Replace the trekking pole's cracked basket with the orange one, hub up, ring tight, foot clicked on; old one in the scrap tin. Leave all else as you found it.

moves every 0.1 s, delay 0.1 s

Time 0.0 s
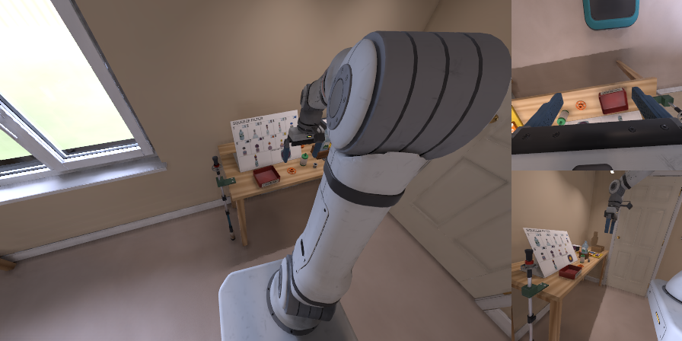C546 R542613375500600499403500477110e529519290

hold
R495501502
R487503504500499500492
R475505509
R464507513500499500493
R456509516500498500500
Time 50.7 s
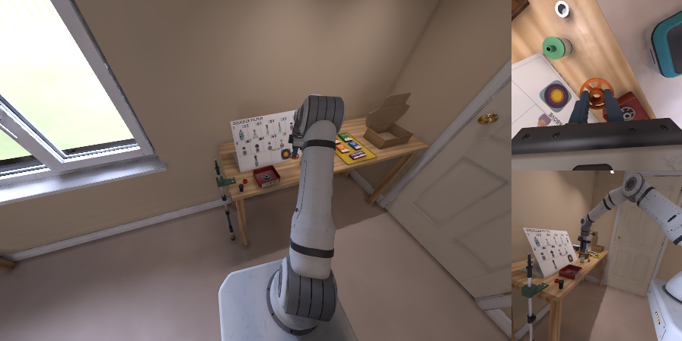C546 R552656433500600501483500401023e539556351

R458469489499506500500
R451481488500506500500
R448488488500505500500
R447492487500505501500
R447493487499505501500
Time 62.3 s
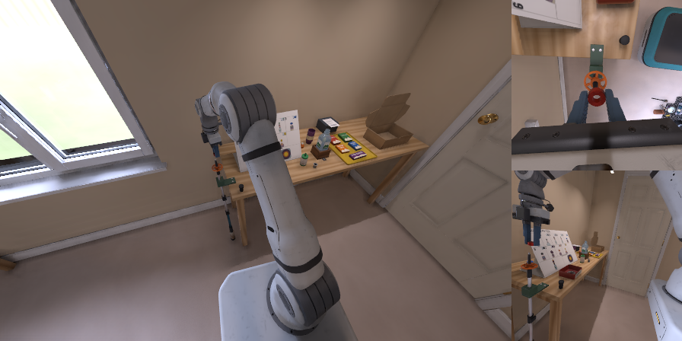C546 R452636409500600500543500410027e494544332

R497511500500491501500
hold
hold
R500500500
hold
hold
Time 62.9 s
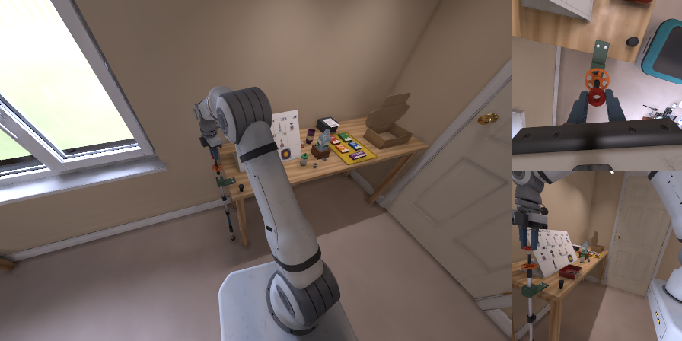C546 R450640409500600500558500418027e492546334

hold
R501505499
R501512500
R500516500
R500517500
R500517500
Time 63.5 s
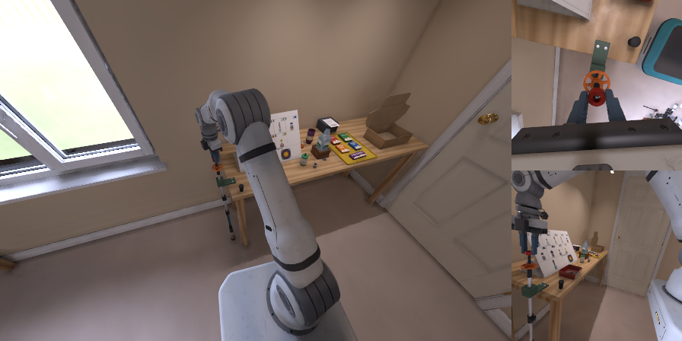C546 R450646408500600500557500418027e492547335

R500517500
R500515500
R500511500500503500500
R500505500500522500500
R501502500500542500500
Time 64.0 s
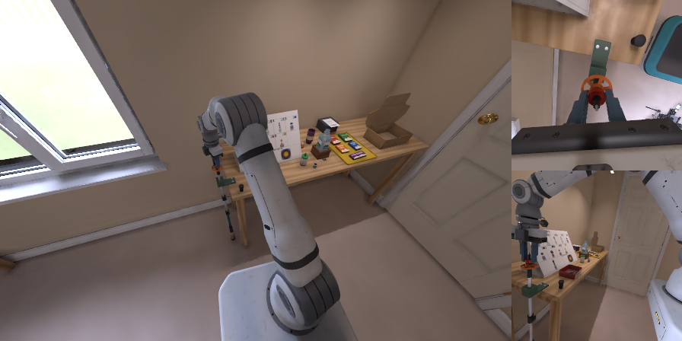C546 R450653409500600500553500415027e490550337

R501502500500552500500
R501502500500554500500
R500502500500554500500
R500502500500554501500
R500502500500555501500
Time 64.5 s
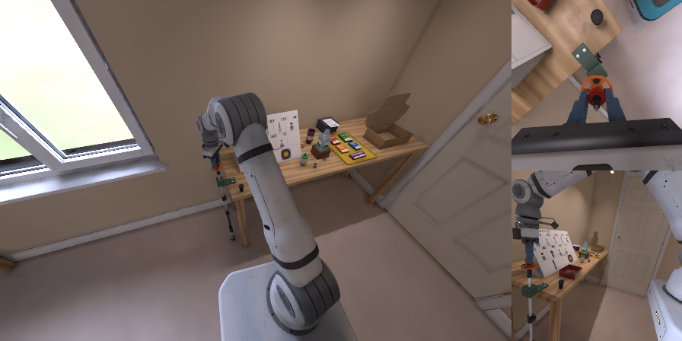C546 R450653409500600500462500407027e490550337

R500502500499555501500
R500502500499554501500
R500502500499554501500
R501502500499555501500
R501502500500555501500
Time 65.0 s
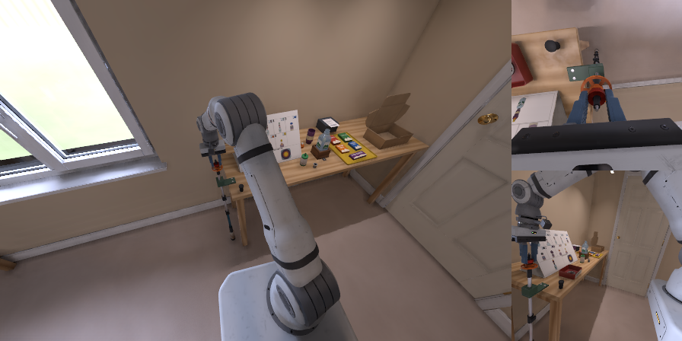C546 R450653409500600500402500481027e490550337

R501502500499554501500
R501502500499554501500
R501502500500555501500
R501502500500555501500
R501502500500555501500
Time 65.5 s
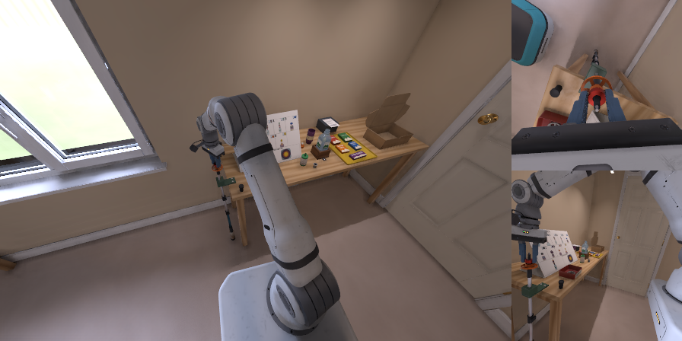C546 R450653409500600500431500572027e490550337

R501502500500554501500
R501502500500554501500
R501502500500555501500
R501502500499555501500
R501502500499551500500
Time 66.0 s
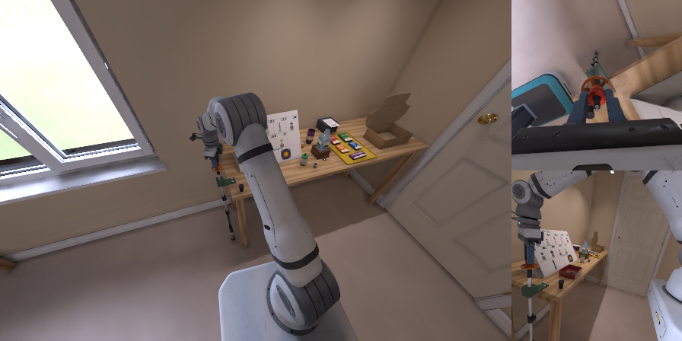C546 R449653409500600500523500597027e490550337

R501502500500532500500
R501502500500512500500
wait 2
R501502500500500500510
R501502500500500500509
hold
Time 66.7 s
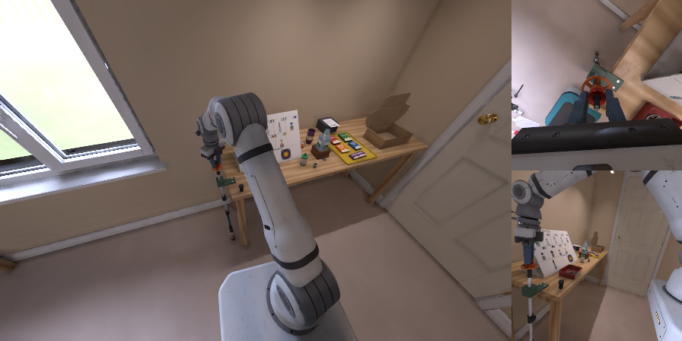C546 R449653409500600500558500582027e490550337

hold
hold
hold
R500500500
hold
R500499500500497500500
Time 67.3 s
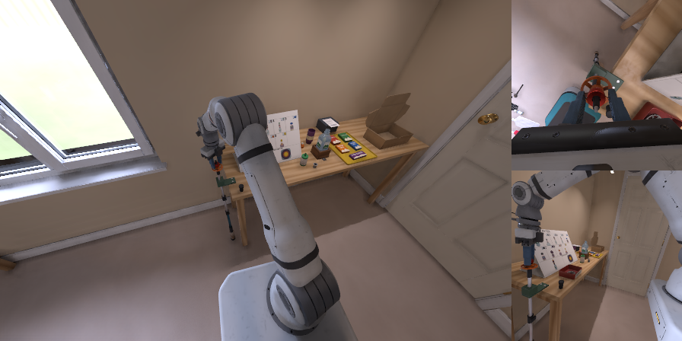C546 R450654409500600500558500582036e490550337

R500499500500477500500
R500499500500456499500
R500500500500446499500
R500500499500444500500
R500500499500444500500
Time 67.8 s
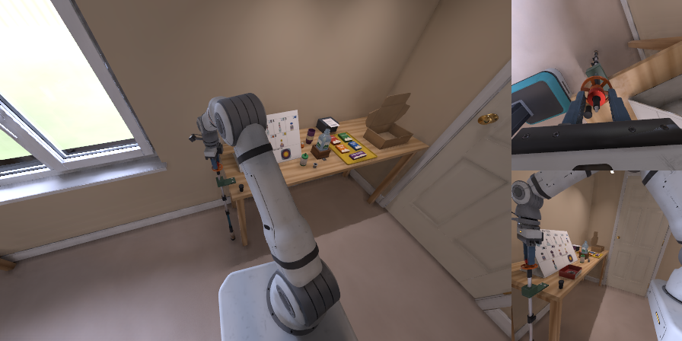C546 R450654409500600500508500600036e490550337

R500499500500444500500
R500500500500443499500
R501500500501443499500
R500500500500444500500
R500499500500444500500
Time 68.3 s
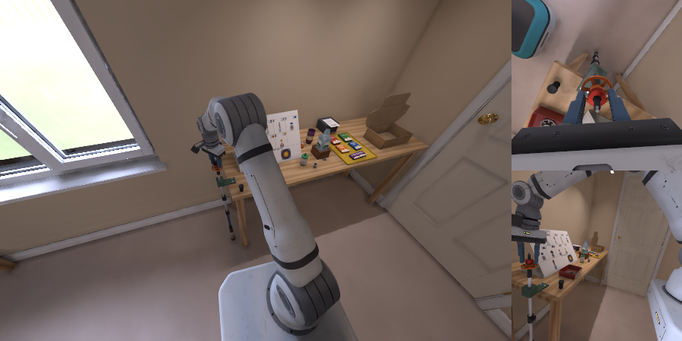C546 R450654408500600500412500548036e490550337

R500500500500444500500
R500499499500444500500
R500499500500444499500
R500500500501444499500
R500500500501443500500
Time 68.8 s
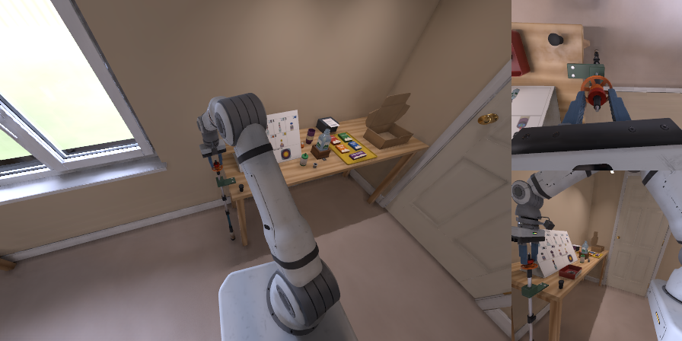C546 R450653409500600500414500449036e490550337

R500499500500443500500
R501499500500444499500
R500500500500444499500
R500500499500444500500
R500500500500444500500
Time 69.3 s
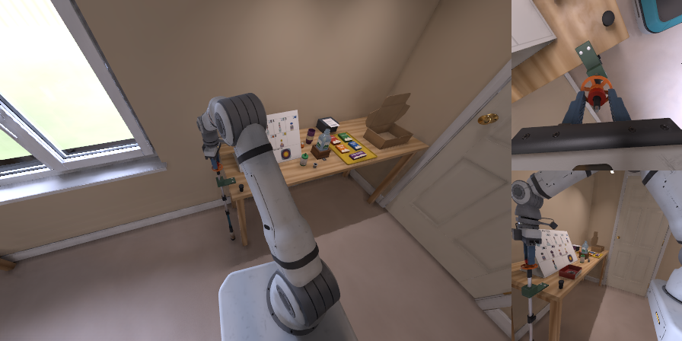C546 R450653409500600500501500400036e490550337

R500500500501444500500
R500500500501443500500
R500499499500443500500
R500499500500444500500
R500500500501444500500
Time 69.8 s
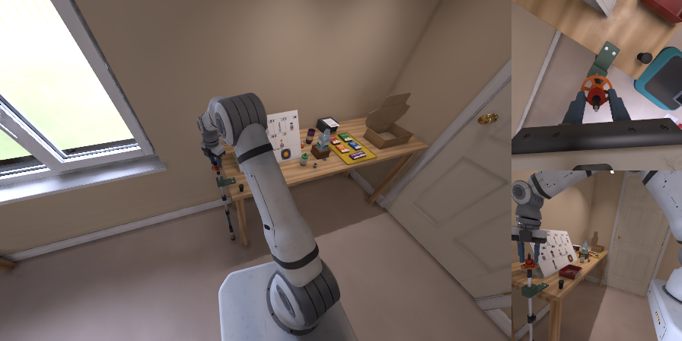C546 R450653408500600500587500450036e490550337

R501500500501448500500
R500499500500467499500
R500499500500488500500
R500500500500498500500
R501500500500500500464
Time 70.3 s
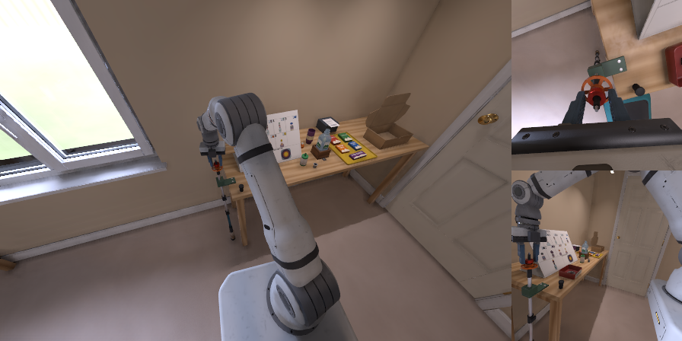C546 R450653408500600500600500509036e490550337

hold
hold
hold
hold
hold
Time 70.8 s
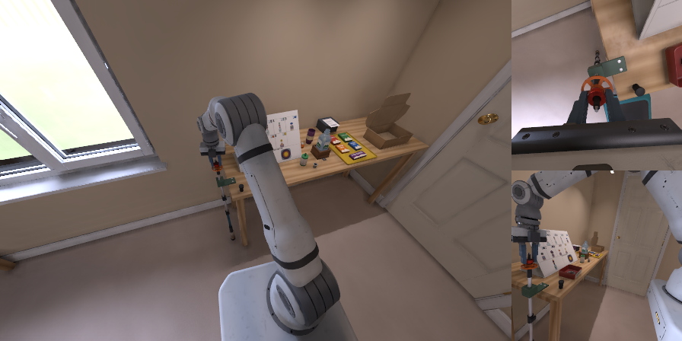C546 R450653409500600500600500509027e490550337

R501499499500504500500
R501499499500523500500
R501499499500544500500
R501499499500555500500
R501499499500557500500
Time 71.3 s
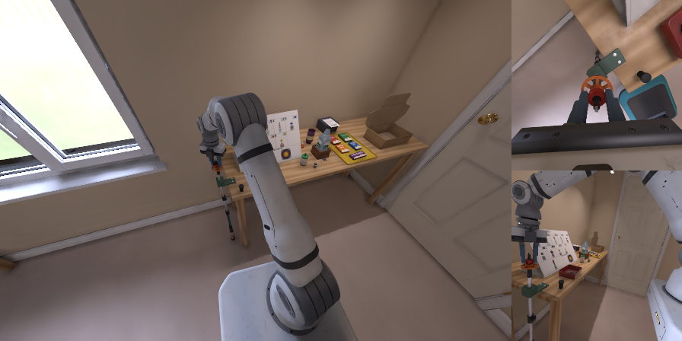C546 R450653408500600500594500467027e490550337

R500500499500557501500
R500500499500557501500
R500500499500557501500
R500500500500557501500
R500499500500556501500
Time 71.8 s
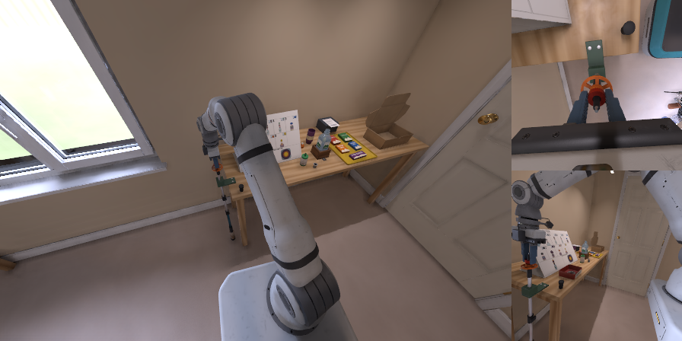C546 R450654408500600500518500402027e490550337

R500499500500556501500
R500500500500556501500
R500500500499557501500
R500500500499557501500
R500499500500556501500
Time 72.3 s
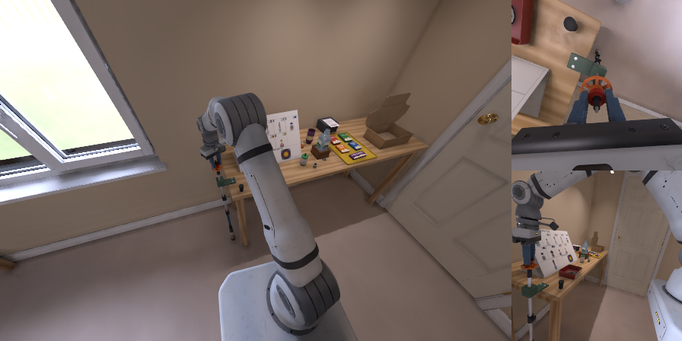C546 R450654408500600500424500435026e490550337

R500499500500556501500
R500499500500557501500
R501499500500557501500
R501500500500556501500
R501500500500556501500
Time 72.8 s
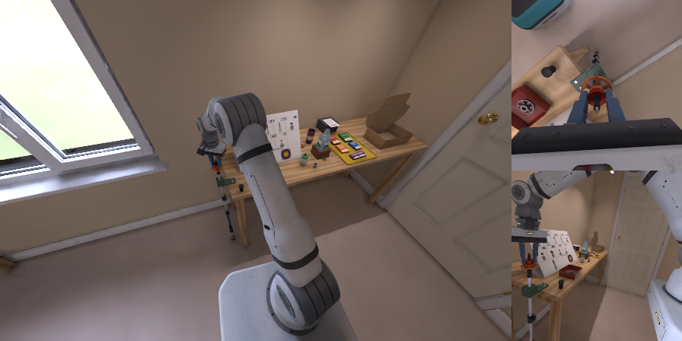C546 R450654408501600500403501523026e490550337

R501499500500556501500
R501499500500557501500
R501499500500557501500
R501500500500556501500
R501500500500556501500
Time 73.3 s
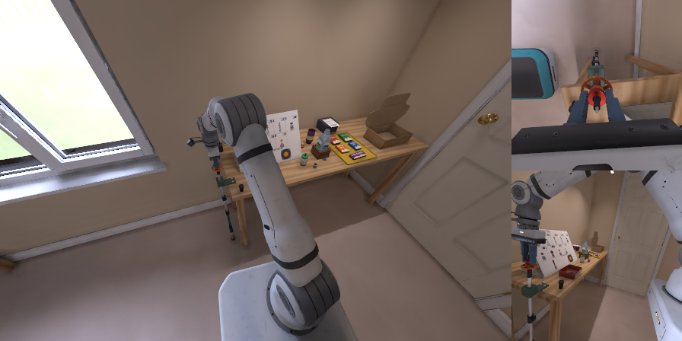C546 R450654408500600500480500598026e490550337

R501500500500557500500
R501499500500553500500
R501499500500533500500
R501499500500512500500
hold
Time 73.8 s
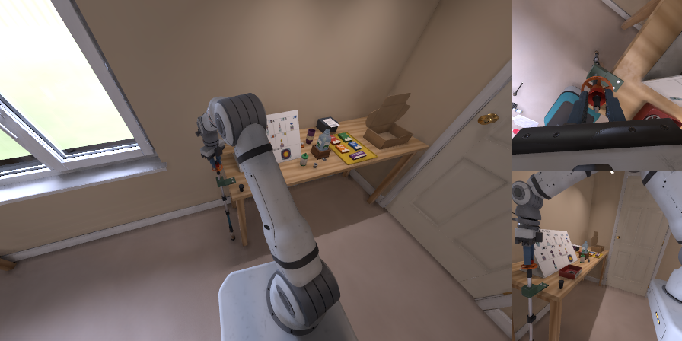C546 R450654409500600500557500583026e490550337

R501499500500500500500
R501499500500500500510
hold
hold
hold
R500500499500496500500
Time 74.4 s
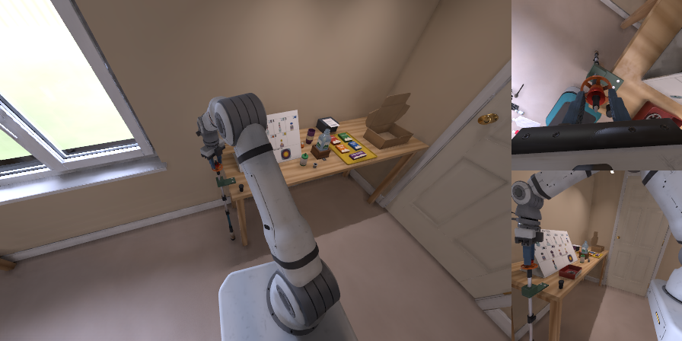C546 R450654409500600500558500581036e490550337

R500500499500477500500
R500500500500456500500
R500500500500445500500
R500500500500444500500
R500500499501444500500
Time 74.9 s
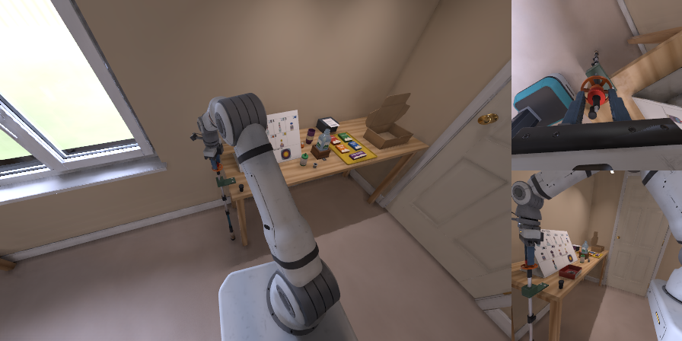C546 R450654409500600500508500600036e490550337

R500500500501444499500
R500499500500443499500
R500500500500443500500
R500500500500444500500
R500499500500444500500
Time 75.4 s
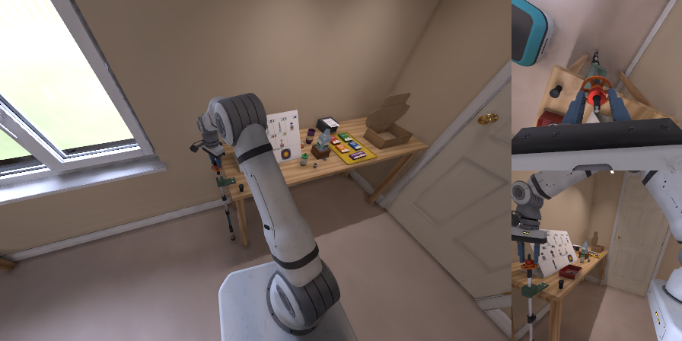C546 R450654408500600500418500557036e490550337

R500500500500444499500
R500500500501444499500
R500500499501444500500
R500499499500443500500
R501499500500443499500
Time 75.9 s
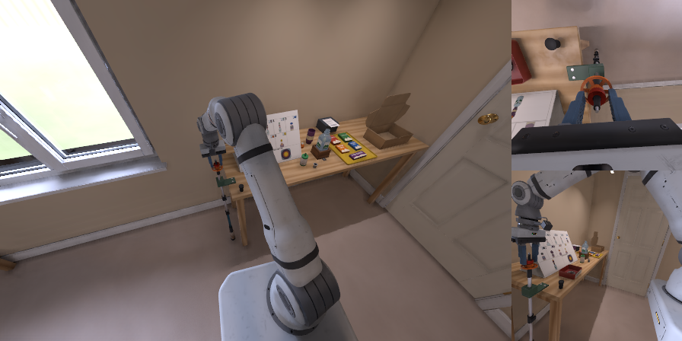C546 R450654408500600500409500458036e490550337

R500500500500444499500
R500500500500444500500
R500500500500444500500
R500500500501444500500
R500500500501444500500
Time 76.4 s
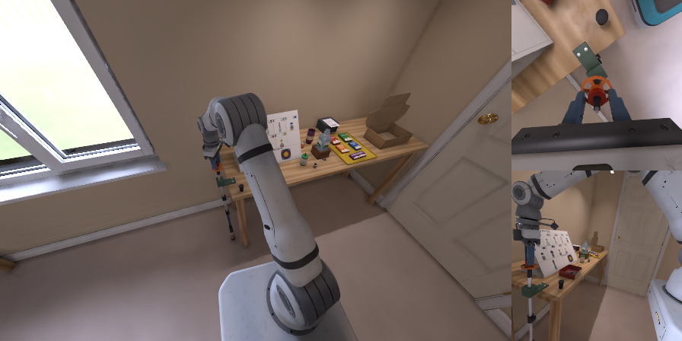C546 R450654409500600500490500400036e490550337

R500499500501444499500
R500499500500443499500
R500500499500443500500
R500500500500444500500
R500499500501444500500
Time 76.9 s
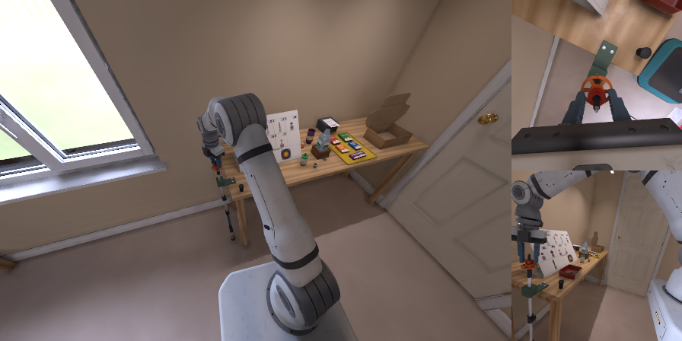C546 R450654408500600500581500442036e490550337

R500500500501447500500
R500500500500467500500
R501500500500488500500
hold
R500499499500500500464
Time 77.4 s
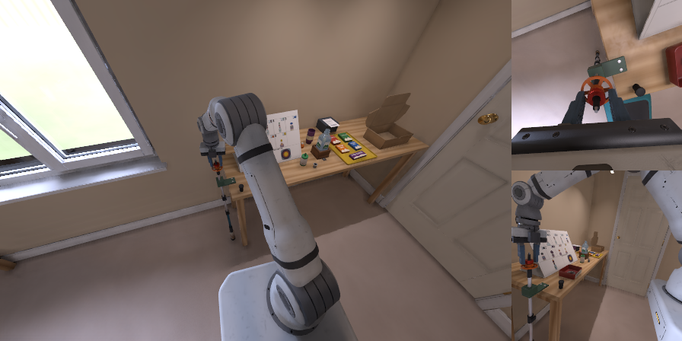C546 R450654409500600500600500509036e490550337

hold
hold
hold
hold
hold
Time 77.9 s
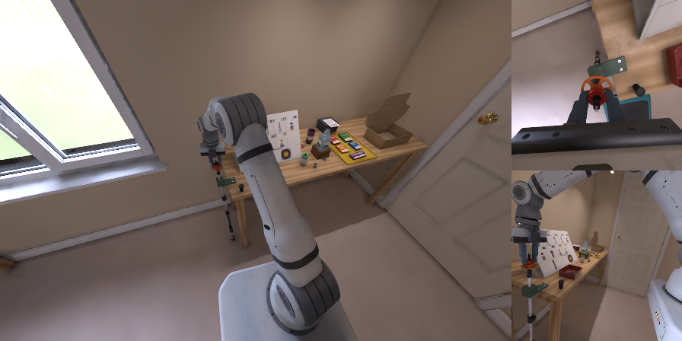C546 R450654408500600500600500509026e490550337

R501500500500504500500
R501500500500523500500
R501500500500544500500
R501500500500555500500
R501500500500557500500
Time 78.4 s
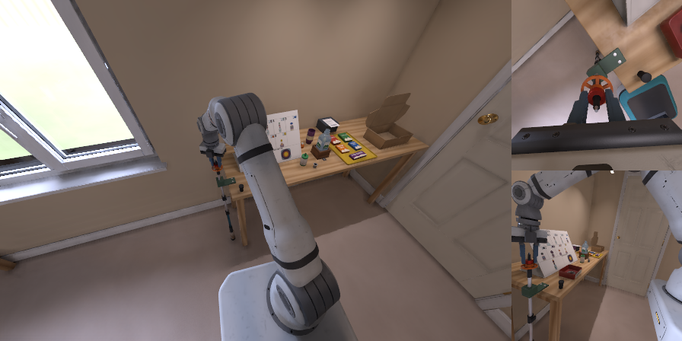C546 R450654408500600500594500467026e490550337

R501500500499557500500
R501500500499557501500
R501500500500557501500
R501500500500557500500
R501500500500557500500
